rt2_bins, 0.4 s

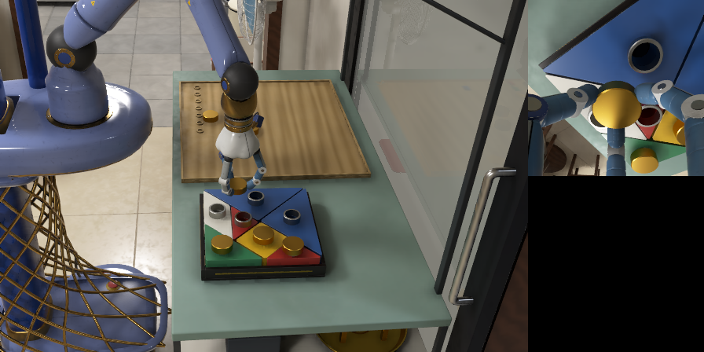R 423 -278 951, 0 1 -100, 44 -90 -1, 38, tips 0 -26 146, 24 14 146, -24 14 146. Base. Camera 311 -1436 1796, 12 81 -58, 99 -11 5

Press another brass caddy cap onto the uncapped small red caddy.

0 136 87 128 128 127 145 213 128 128 128 128 128 128 128 128 128 128 128 128
